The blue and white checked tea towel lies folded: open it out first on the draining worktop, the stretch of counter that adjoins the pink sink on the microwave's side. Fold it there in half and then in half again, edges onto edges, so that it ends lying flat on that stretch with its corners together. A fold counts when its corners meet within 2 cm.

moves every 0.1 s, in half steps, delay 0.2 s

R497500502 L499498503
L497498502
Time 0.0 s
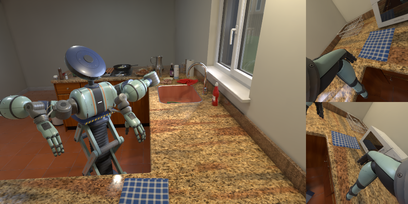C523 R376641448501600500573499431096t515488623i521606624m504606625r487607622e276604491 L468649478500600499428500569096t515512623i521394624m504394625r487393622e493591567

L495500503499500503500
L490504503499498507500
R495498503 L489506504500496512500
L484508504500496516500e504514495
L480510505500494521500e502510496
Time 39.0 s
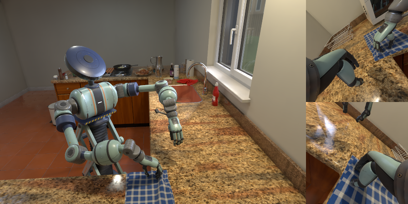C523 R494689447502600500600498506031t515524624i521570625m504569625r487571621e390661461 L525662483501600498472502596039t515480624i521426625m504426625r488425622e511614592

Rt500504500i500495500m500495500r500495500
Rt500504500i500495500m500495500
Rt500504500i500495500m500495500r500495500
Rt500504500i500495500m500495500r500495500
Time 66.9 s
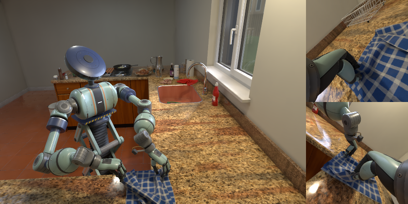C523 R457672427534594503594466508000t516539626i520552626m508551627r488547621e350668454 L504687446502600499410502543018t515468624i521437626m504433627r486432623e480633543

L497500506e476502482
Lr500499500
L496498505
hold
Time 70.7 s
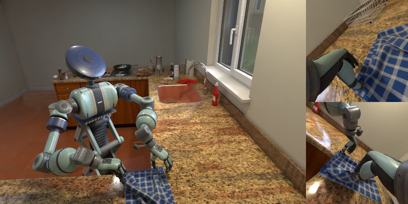C523 R457672427534594503594466508000t516539626i520552626m508551627r488547621e350668454 L505683451502600499410502543053t515490625i521421626m504422625r487421621e485629547

Lt500501500i500502500m500502500r500501500
Lt499500500r500501500
Lt500496499i500501500m500501500r500502500
Lt501484497i500508499m500504499r500506500
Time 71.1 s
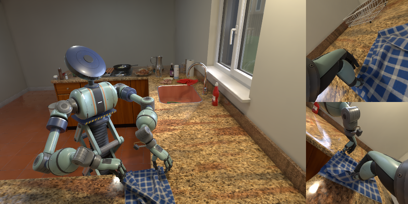C523 R457672427534594503594466508000t516539626i520552626m508551627r488547621e350668454 L506683451502600499410502543040t515482624i521427625m504426625r487425621e485630547

Lt500498500i500499500m501500500r501500500
Li500497500m500499500r500498500
Lr500497500
hold
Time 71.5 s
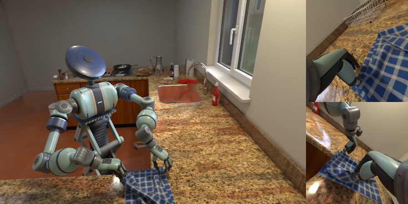C523 R457672427534594503594466508000t516539626i520552626m508551627r488547621e350668454 L506683451502600499410502543029t516473623i521431625m504428625r487428621e485630547

hold
hold
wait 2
L493502511t500496500i500502500m500503500r500503500
L488506516i500504500m500505500r500505500
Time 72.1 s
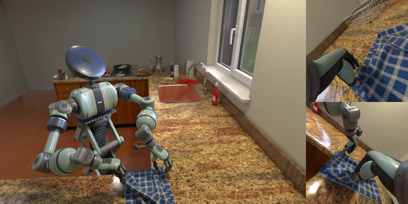C523 R457672427534594503594466508000t516539626i520552626m508551627r488547621e350668454 L506683451502600499410502543039t515480625i521425625m504426625r487425621e485630547

L488506516t500496500i500504500
L490504510i499500500m500499500r500504500
Lt500493499i500502500m500501500r500504500
Lt500499500i500501500r500500501
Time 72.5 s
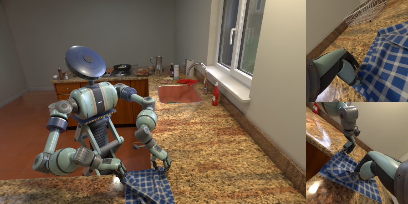C523 R457672427534594503594466508000t516539626i520552626m508551627r488547621e350668454 L504685452502600499410502543032t515477625i521429625m504430625r487429621e487630549

Lt500497499m500501500r500501500
Lt501488497i500507499m500504499r500503500
Lt500498500i500502500m500502500
Lt500498500i500504500m500504500r500505500
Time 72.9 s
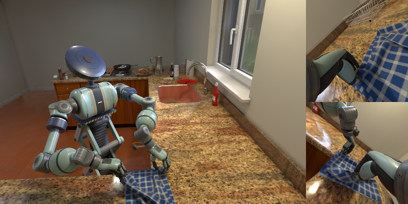C523 R457672427534594503594466508000t516539626i520552626m508551627r488547621e350668454 L504685453502600499410502543028t515473624i521430625m504431625r487432622e487631549

Lt499501502i500503501m500504501r500505500
Lt500499501r500505500
Lt500498500i500504500m500505500r500505500
Lt500495500i500506500m500505500r500505500
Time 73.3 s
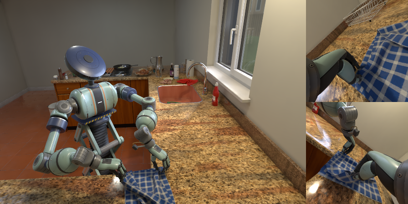C523 R457672427534594503594466508000t516539626i520552626m508551627r488547621e350668454 L504685453502600499410502543020t515469624i521434625m504434625r487437622e487631549

Li500506500m500505500r500505500
Li500505500m500505500r500505500
Lt500496500i500506500m500505500r500505500
Lt500495500i500506500m500506500r500505500
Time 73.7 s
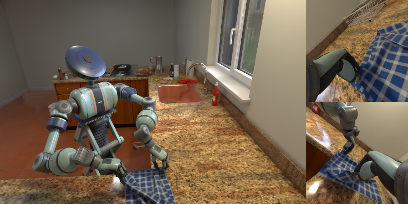C523 R457672427534594503594466508000t516539626i520552626m508551627r488547621e350668454 L504685453502600499410502543011t515466624i521439626m504439625r487442622e487631549

Li500506500m500505500r500506500
Lt500495500i500507499m500506500r500506500
Lt500493499i500507498m500506499
Lt500492499m500506499
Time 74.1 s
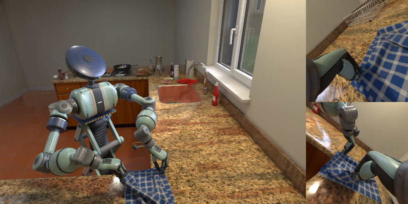C523 R457672427534594503594466508000t516539626i520552626m508551627r488547621e350668454 L504685453502600499410502543000t515461625i521446626m504446626r487449622e487631549

Lt501484494i499510496m501505497
Lt503472488i498517493m501508495
Lt504462481i497523490m501511494
hold
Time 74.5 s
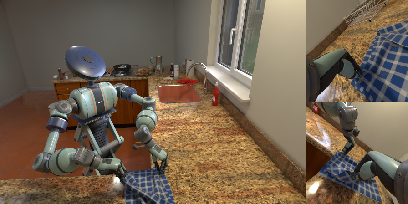C523 R457672427534594503594466508000t516539626i520552626m508551627r488547621e350668454 L504685453502600499410502543000t515462626i522448626m503449627r487453622e487631549

Lt506463482
hold
Lt505462482
L498494504
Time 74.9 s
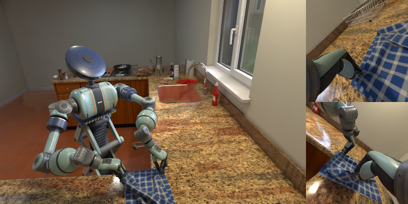C523 R457672427534594503594466508000t516539626i520552626m508551627r488547621e350668454 L504685453502600499410502543000t514462626i521449626m502452625r487453622e487630549

L495476499498504497500
L491454492496506493500
Re521500500 L490446490495506491500e477478481
L488450491498506492500
L491468496
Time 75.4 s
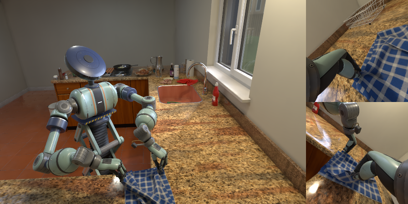C523 R457672427534594503594466508000t516539626i520552626m508551627r488547621e350668454 L504680451504600498411505545000t514461626i521448626m502451625r487453622e487628549

L496490500499502498500
L498500504
hold
hold
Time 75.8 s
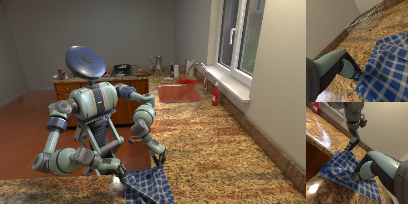C523 R457672427534594503594466508000t516539626i520552626m508551627r488547621e350668454 L502673449508600496413509548000t514461626i521448626m502452625r487453622e486624548

hold
hold
R498490501e521490500 L498490504e485504486
R498476501e521478500 L498476504e485490486
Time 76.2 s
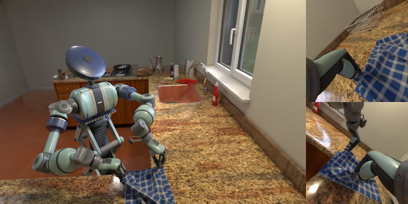C523 R457672427534594503594466508000t516539626i520552626m508551627r488547621e350668454 L503674449508600496413509548000t514461626i521448626m502452625r487453622e486624548

R497462502e521464500 L496462505e485476486
R498452504e522456499 L496452505e485468486
R498446504e522454499 L496448505e485466486
R497452502e522456499 L496452505e485468486
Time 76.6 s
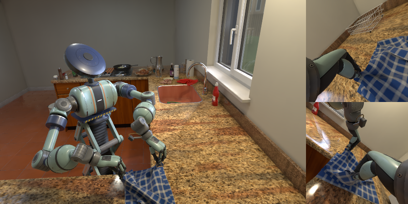C523 R457666427534594503594466508000t516539626i520552626m508551627r488547621e350664453 L503668449508600496413509548000t514461626i521448626m502452625r487453622e486620548

R497458502e522460502 L498456504e485470486
R497460502e522460502 L498460504e485470486
R498458504e523458501 L497460506e485470486
R498460504e522460502 L497460506e485472486
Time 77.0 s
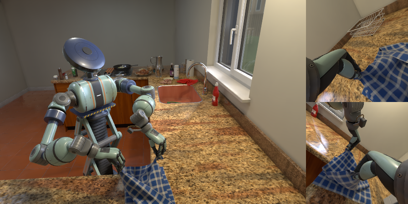C523 R457655427534594502594466508000t516539626i520552626m508551627r488547621e350654453 L503657449508600496413509548000t514461626i521448626m502452625r487453622e486610548

R498460504e523460501 L498458504e484472484
R497462502e523460501 L498460504e482474485
R498462501e522460502 L496462505e484474484
R498470501e520464503 L496472505m503509495e485478486
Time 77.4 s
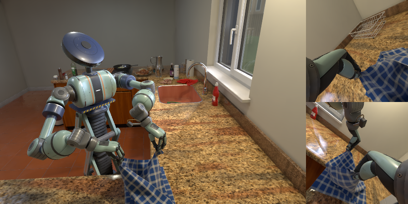C523 R457647427534594503594466508000t516539626i520552626m508551627r488547621e350645453 L503649449508600496413509548000t514461626i521448626m502452625r487453622e486601548

R497484502e520478503 L496486505e482492485
hold
hold
L498496504i497523489
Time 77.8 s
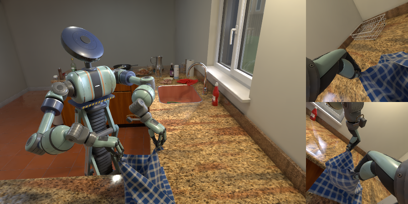C523 R457641427534594503594466508000t516539626i520552626m508551627r488547621e349638454 L502643449508600496413509548000t514461626i521448626m504451625r487453622e486594548

L498494504
hold
hold
hold
hold
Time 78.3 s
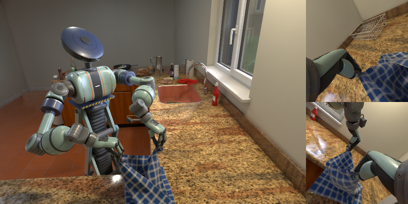C523 R457642427534594503594466508000t516539626i520552626m508551627r488547621e349638454 L503644449508600496413509548000t514460625i522449626m504451625r487453622e486594548

hold
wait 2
R503468510501502497500 L509466508494502494500
R512436516499504494500 L521434513490504487500
R517414522499504494500 L530414517488504484500
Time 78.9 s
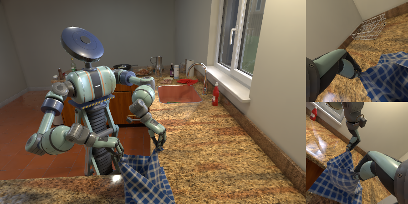C523 R457641427534594503594466507000t516539626i520552626m508551627r488547621e349638454 L503643449509600496413510548000t514460625i523449626m504451625r487453622e486594548

R518408527501504493500 L531408519486506480500
R518404524500504491500 L534402520485506478500e514464520
R517406522500504491500 L535402517486506480500e510464517
R517406522501504493500 L534404515486506480500e508470518
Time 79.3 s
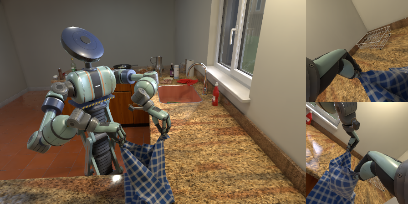C523 R462623432539592501592461505000t516539626i520552626m508551627r488547621e354633451 L511624452522596485417526550000t514460625i523449626m504451625r487453622e492587555

R518404524501504493500 L535406517485506478500e508474518
R519404526501504490500 L536406519485506478500e507478517
R519404526501504490500 L536404519486506480500e505482513
R521406525500504491500 L539408519486506480500e506484515
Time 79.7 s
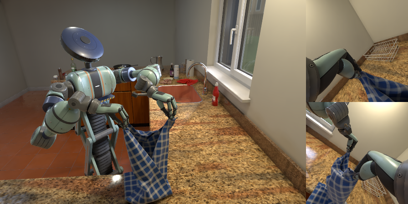C523 R466605435543590500590457502000t516539626i520552626m508551627r488547621e362624449 L518606454534591475424542549000t514460625i523449626m504451625r487453622e496577563

R522410527500502491500 L541410520485506478500e506486515
R524412530500502491500 L546412520485506478500e504486516
R527414531500504491500 L549416521486504480500
R528416533500504488500 L554416522485504481500
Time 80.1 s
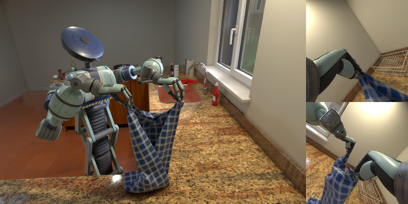C523 R472582441550587500587450500000t516539626i520552626m508550627r488547621e371614448 L530583457548580463436561547000t514460625i523449626m504451625r487453622e499570570

R530418536500504488500 L557420523485504481500
R532422537499504489500 L560424525487504482500
R533426538499502489500 L563426526486504483500
R535430542500502488500 L569432528486504483500e500504496
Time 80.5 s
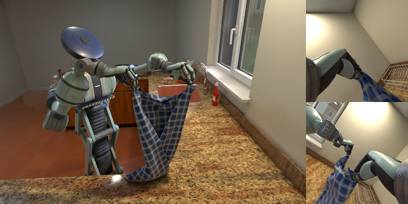C523 R479564448556583498583444497000t516539626i520552626m508550627r488547621e381603449 L543564461557568454447574542000t514460625i523449626m504451625r487453622e501567577

R536434544500502488500 L571438528486504483500e498502488
R539438544498502488500 L574438529487502485500
R539440544498502488500 L575442531487502485500
R539440544500502488500 L572444530487502485500
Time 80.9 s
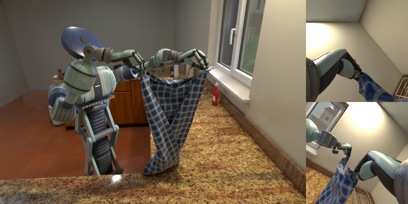C523 R488549457562578497578437496000t516539626i520552626m508550627r488547621e390593454 L559549466564555446458584535000t514460625i523449626m504451625r487453622e503566582

R539440544500502488500 L571448528488502486500
R534448540499502489500 L560454525490502487500
R525458532500502491500 L544466525491502489500
R511476519499500494500 L517482518
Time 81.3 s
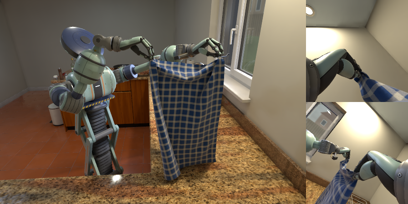C523 R497537465568573496573432495000t516539626i520552626m508550627r488547621e399585460 L575538470567544441466590529000t514460625i523449626m504451625r487453622e503566581

hold
L489500504499500498500
hold
R495498503
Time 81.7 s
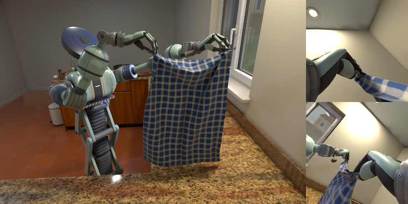C523 R501532469571570495570429496000t516539626i520552626m508550627r488547621e402581463 L582532473569538438471592525000t514460625i523449626m504451625r487453622e501566578

L490506510
hold
hold
R494498506
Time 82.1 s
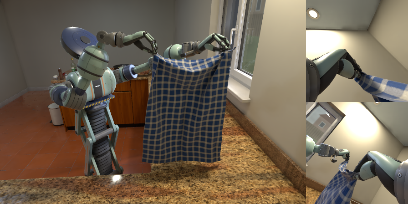C523 R501532469571570495570429496000t516539626i520552626m508550627r488547621e402581463 L582532472569538438472593525000t514460625i523449626m504451625r487453622e501566577

hold
hold
R498498504
hold
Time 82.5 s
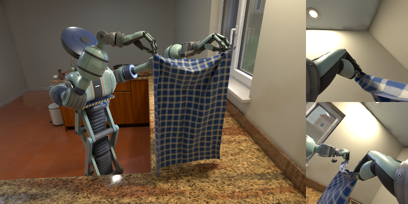C523 R501532469571570495570429496000t516539626i520552626m508550627r488547621e402581463 L582532472569538438472593525000t514460625i523449626m504451625r487453622e501566577

hold
hold
hold
hold
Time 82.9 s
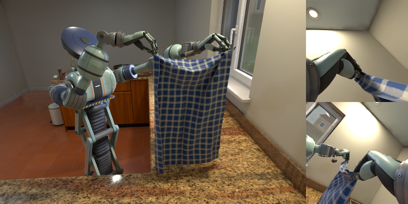C523 R501532469571570495570429496000t516539626i520552626m508550627r488547621e402581463 L582532472569538438472593525000t514460625i523449626m504451625r487453622e501566577

hold
hold
hold
hold
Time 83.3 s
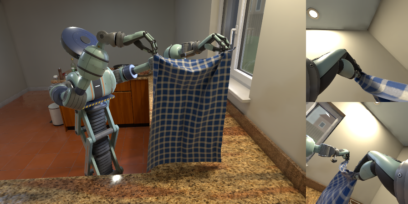C523 R501532469571570495570429496000t516539626i520552626m508550627r488547621e402581463 L582532472569538438472593525000t514460625i523449626m504451625r487453622e501566577

hold
hold
hold
hold
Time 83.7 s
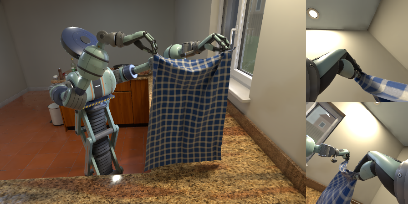C523 R501532469571570495570429496000t516539626i520552626m508550627r488547621e402581463 L582532472569538438472593525000t514460625i523449626m504451625r487453622e501566577

hold
hold
hold
hold
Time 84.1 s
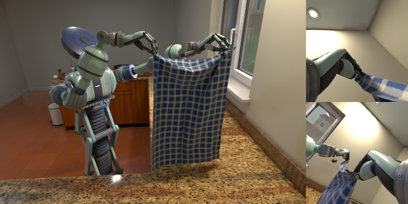C523 R501532469571570495570429496000t516539626i520552626m508550627r488547621e402581463 L582532472569538438472593525000t514460625i523449626m504451625r487453622e501566577

hold
hold
hold
hold
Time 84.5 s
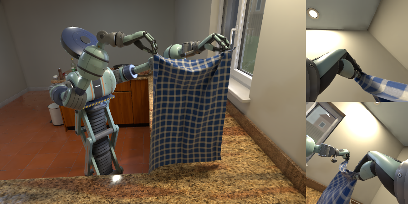C523 R501532469571570495570429496000t516539626i520552626m508550627r488547621e402581463 L582532472569538438472593525000t514460625i523449626m504451625r487453622e501566577

hold
hold
hold
hold
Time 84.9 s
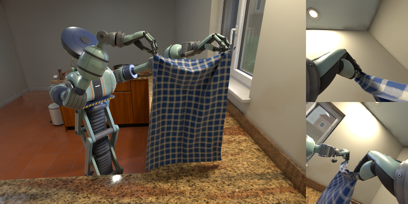C523 R501532469571570495570429496000t516539626i520552626m508550627r488547621e402581463 L582532472569538438472593525000t514460625i523449626m504451625r487453622e501566577

hold
hold
hold
hold
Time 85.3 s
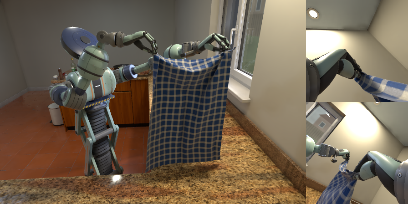C523 R501532469571570495570429496000t516539626i520552626m508550627r488547621e402581463 L582532472569538438472593525000t514460625i523449626m504451625r487453622e501566577

hold
hold
hold
hold
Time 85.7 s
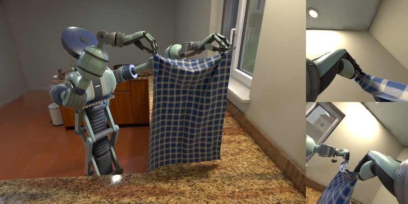C523 R501532469571570495570429496000t516539626i520552626m508550627r488547621e402581463 L582532472569538438472593525000t514460625i523449626m504451625r487453622e501566577

hold
hold
hold
hold
hold
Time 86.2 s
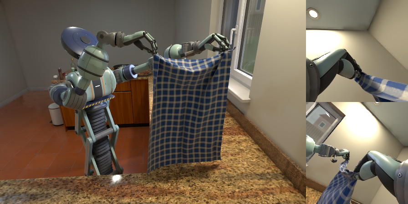C523 R501532469571570495570429496000t516539626i520552626m508550627r488547621e402581463 L582532472569538438472593525000t514460625i523449626m504451625r487453622e501566577

hold
hold
hold
hold
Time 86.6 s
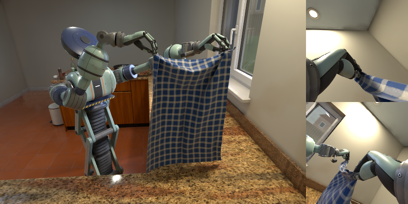C523 R501532469571570495570429496000t516539626i520552626m508550627r488547621e402581463 L582532472569538438472593525000t514460625i523449626m504451625r487453622e501566577

hold
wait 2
R494500506500510500500e494494497 L491508508
R492502507500520500500e487488494 L491510508
R490504506500528500500e495492499 L491512508
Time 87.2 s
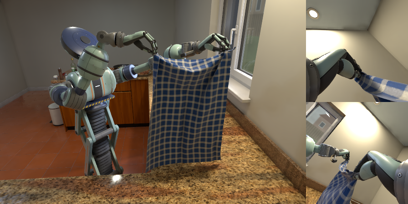C523 R501532469571570495570429495000t516539626i520552626m508550627r488547621e402581463 L582532472569538438472593525000t514460625i523449626m504451625r487453622e501566577

R491508508501532502500 L493512508
R490506510500534500500 L495512507
R493508511500534500500 L493514508
R493510511500534500500 L494518510
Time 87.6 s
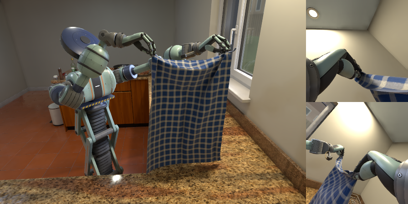C523 R499533469568571480568429479000t516539626i520552626m508550627r488547621e400578462 L583533472569538438472593525000t514460625i523449626m504451625r487453622e501567577

R494514513500532500500 L495522512501498502500
R497522518499524503500 L496528516
R501530527500514504500 L499534526502496503500
R508532542502506503500 L504532544506494506500
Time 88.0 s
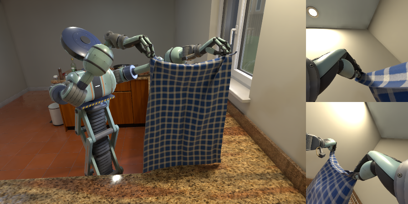C523 R498537471561571464560429463000t516539626i520552626m508550627r488547621e402576464 L584537473569539439471592525000t514460625i523449626m504451625r487453622e502569578

R512530558502500503500 L506528559508492509500e507498521
R511524567502496503500 L508524567509492511500
R510522570503494505500 L507520572509492511500
R507526572503492505500 L505524573509492511500
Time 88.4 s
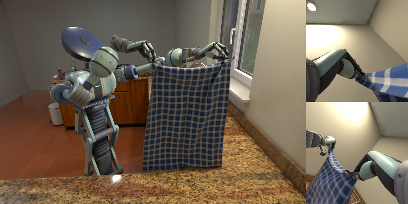C523 R501544480558573463561431460000t516539626i520552626m508550627r488547621e407578468 L586544482570545444465589528000t514460625i523449626m504451625r487453622e507570588

R506532575502488503500e521518516 L505530573510492513500
R506536575502486503500 L507534572510490513500
R503536574502484503500 L504534571508490514500
R502538572502484503500 L499536572507492512500
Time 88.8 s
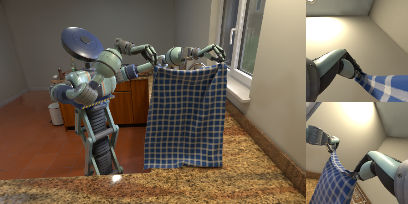C523 R503550496558575468566434464000t516539626i520552626m508550627r488547621e412579472 L589550498569555452455584531000t514460625i523449626m504451625r487453622e510570602

R499540572501482502500 L498540573509492511500
R497544571501480502500 L498544570507492512500e503510526
R496548566501480502500 L496546566507494512500e502508524
R495544556500482500500 L495540556506494510500
